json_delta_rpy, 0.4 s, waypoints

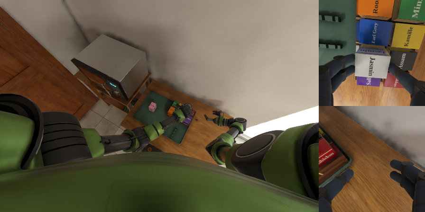R 455 -403 104, 66 30 -69, 42 -91 0, 66, tips 0 -42 145, 12 41 146, -12 41 146. L 428 -173 127, 0 0 -100, 90 -43 0, 56, tips 0 37 145, 12 -36 146, -12 -36 147. Base. Head 5 66. Camera 92 3 1017, 40 4 -91, 9 -100 0

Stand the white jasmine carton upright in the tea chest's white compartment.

{"right": {"position": {"x": -0.2, "y": -0.7, "z": -0.3}, "rotation": {"roll": -0.1, "pitch": 0.0, "yaw": 0.4}, "grip": 0.53, "thumb": {"thumb_x": 0.0, "thumb_y": 0.5, "thumb_z": 0.0}, "index": {"index_x": 0.0, "index_y": 0.3, "index_z": 0.0}, "middle": {"middle_x": 0.0, "middle_y": -0.4, "middle_z": 0.1}}, "left": {"position": {"x": 0.0, "y": 0.0, "z": -14.0}, "rotation": {"roll": 0.2, "pitch": 0.0, "yaw": 0.0}, "grip": 0.33, "thumb": {"thumb_x": 0.0, "thumb_y": -5.1, "thumb_z": -0.6}, "index": {"index_x": 0.0, "index_y": 2.5, "index_z": 0.0}, "middle": {"middle_x": 0.0, "middle_y": 2.5, "middle_z": 0.0}}, "base": {"forward": -0.2, "left": 0.4, "turn_left": 0.0}}
